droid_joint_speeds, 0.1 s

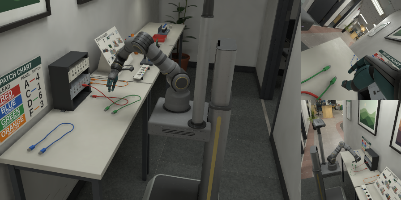R joints -26 40 -63 109 78 99 -147, 430 -15 107, 10 25 -96, 13 96 26, 14, tips 13 21 105, 13 59 105, 6 37 62. Torso joints 493. Base. Camera -102 1437 797, 19 -88 -44, -98 -22 2

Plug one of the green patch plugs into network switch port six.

[0.46, -0.13, 0.62, -0.23, -0.49, -0.06, -0.75, 0.82, 0.000, 0.000, 0.000, 0.000, 0.000, 0.000, 0.000, 0.000, 0.000, -0.005, 0.000, 0.000, 0.00]
